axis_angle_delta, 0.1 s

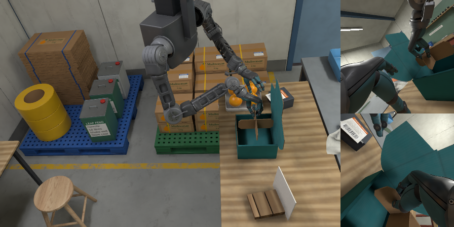R 510 -81 1027, 27 -37 -89, 88 47 7, 0, tips 15 39 124, 24 53 125, 7 52 125, -10 43 56. L 445 109 1028, 58 -28 -77, -69 34 -64, 96, tips 15 10 124, 24 -103 125, 7 -104 125, -10 -40 66. Base. Camera 860 -1213 2227, -46 55 -69, 85 51 -15

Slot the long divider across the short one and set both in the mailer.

right position: 0.0 0.0 -2.5; rotation: 0.08 0.80 0.60 0.3; thumb: 0.1 1.1 -0.4; index: -0.1 -0.5 -0.2; middle: -0.1 -0.5 -0.2; ring: 0.0 0.0 0.0
left position: 0.0 0.0 0.0; thumb: 0.0 0.0 0.0; index: 0.0 0.0 0.1; middle: 0.0 0.0 0.0; ring: 0.0 0.0 -0.1
base: 0.0 0.0 0.0
